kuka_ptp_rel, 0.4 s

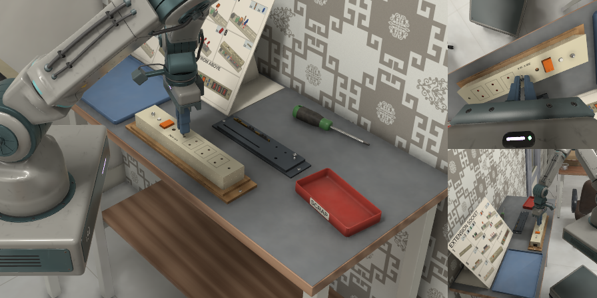R joints 9 47 66 131 -64 46 -100, 325 267 78, -1 3 -100, -38 93 3, 7. Torso joints 579. Base. Camera 434 -976 951, -1 80 -60, 100 1 -1

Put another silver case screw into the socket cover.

PTP_REL {A1 5.07, A2 2.31, A3 0.33, A4 1.82, A5 -2.30, A6 -6.34, A7 -2.27}
GRIP(0.0)
